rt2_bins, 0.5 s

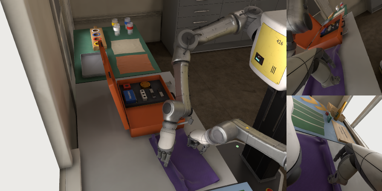R 662 183 32, 0 0 -100, 55 84 0, 32, tips 13 17 135, 17 84 136, 7 47 80, -11 43 71. L 509 165 34, -1 0 -100, -49 87 1, 17, tips 15 -27 134, 16 -74 135, 7 -47 80, -11 -44 71. Base. Camera 943 821 938, -20 -76 -62, -97 25 0

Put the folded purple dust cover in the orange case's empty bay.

0 128 128 114 128 128 128 175 128 128 128 128 128 128 128 128 128 128 128 128 128 127 114 128 128 128 222 128 123 127 128 131 127 128 128 127 128 128 128 128 128 128
